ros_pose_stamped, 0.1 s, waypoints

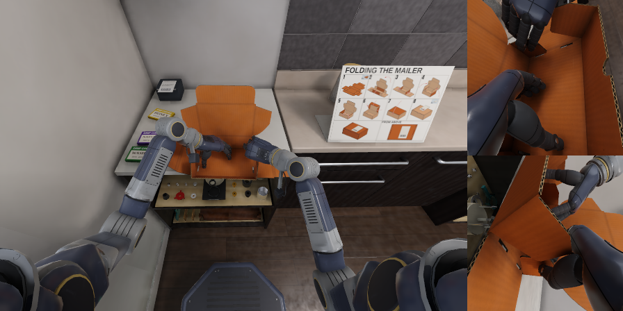R 547 -87 48, 80 -1 -60, 16 97 20, 0, tips 13 44 122, 20 55 126, 4 57 127, -12 42 119, -28 50 109. L 515 58 17, 2 -1 -100, -42 91 -2, 89, tips 13 3 125, 21 -100 125, 3 -102 126, -12 -101 122, -28 -100 104. Base. Camera 102 -1 554, 63 -1 -77, -2 -100 0
right_pose: {position: {x: 0.5468, y: -0.0866, z: 0.0482}, orientation: {x: 0.117, y: 0.888, z: 0.053, w: 0.442}}
right_gripper: {position: 0.0000}
right_thumb: {thumb_x: 0.0130, thumb_y: 0.0442, thumb_z: 0.1221}
right_index: {index_x: 0.0204, index_y: 0.0546, index_z: 0.1257}
right_middle: {middle_x: 0.0044, middle_y: 0.0570, middle_z: 0.1265}
right_ring: {ring_x: -0.0115, ring_y: 0.0423, ring_z: 0.1191}
right_little: {little_x: -0.0277, little_y: 0.0501, little_z: 0.1093}
left_pose: {position: {x: 0.5147, y: 0.0584, z: 0.0169}, orientation: {x: -0.216, y: 0.976, z: -0.007, w: 0.006}}
left_gripper: {position: 0.0887}
left_thumb: {thumb_x: 0.0129, thumb_y: 0.0027, thumb_z: 0.1248}
left_index: {index_x: 0.0209, index_y: -0.1003, index_z: 0.1250}
left_middle: {middle_x: 0.0031, middle_y: -0.1019, middle_z: 0.1259}
left_ring: {ring_x: -0.0124, ring_y: -0.1005, ring_z: 0.1217}
left_little: {little_x: -0.0278, little_y: -0.1004, little_z: 0.1044}
base: {forward: 0.0000, left: 0.0000, turn_left: 0.000}

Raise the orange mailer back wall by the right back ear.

right_pose: {position: {x: 0.5505, y: -0.0865, z: 0.0351}, orientation: {x: 0.115, y: 0.898, z: 0.048, w: 0.423}}
right_thumb: {thumb_x: 0.0199, thumb_y: 0.0734, thumb_z: 0.1053}
right_index: {index_x: 0.0196, index_y: 0.0316, index_z: 0.1139}
right_middle: {middle_x: 0.0048, middle_y: 0.0427, middle_z: 0.1199}
right_ring: {ring_x: -0.0127, ring_y: 0.0496, ring_z: 0.1222}
right_little: {little_x: -0.0275, little_y: 0.0508, little_z: 0.1093}
left_pose: {position: {x: 0.5188, y: 0.0595, z: 0.0372}, orientation: {x: -0.226, y: 0.974, z: -0.003, w: 0.003}}
left_gripper: {position: 0.0799}
left_thumb: {thumb_x: 0.0156, thumb_y: -0.0030, thumb_z: 0.1264}
left_index: {index_x: 0.0209, index_y: -0.1005, index_z: 0.1250}
left_middle: {middle_x: -0.0002, middle_y: -0.0987, middle_z: 0.1273}
left_ring: {ring_x: -0.0124, ring_y: -0.1006, ring_z: 0.1216}
left_little: {little_x: -0.0277, little_y: -0.0990, little_z: 0.1052}
base: {forward: 0.0001, left: 0.0001, turn_left: 0.001}
